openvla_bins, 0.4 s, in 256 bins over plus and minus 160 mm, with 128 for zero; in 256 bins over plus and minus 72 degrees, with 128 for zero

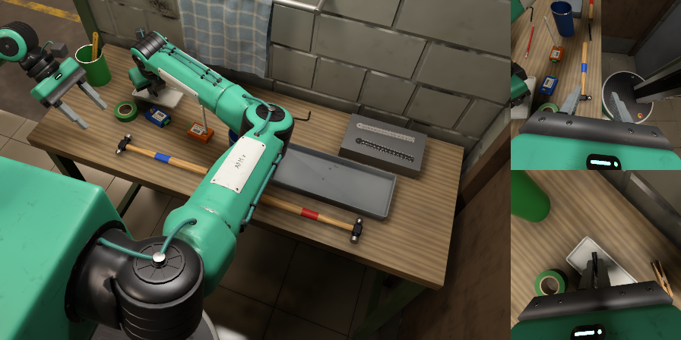R -289 -230 1191, -21 24 95, 84 -46 30, 7. L -375 -128 971, 59 67 45, -47 74 -48, 56. Base. Camera 911, 1 -53 -85

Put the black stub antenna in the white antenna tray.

127 130 131 128 129 129 43 128 128 128 128 128 128 130 128 128 128
